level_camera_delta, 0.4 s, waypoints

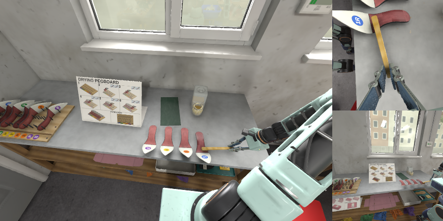R 379 724 351, -37 92 17, 0 -18 98, 13. Base. Head 6 49. Camera 762, 0 75 66, 100 0 0

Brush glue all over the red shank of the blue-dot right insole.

R523498499500501499497 B500500500 E499500
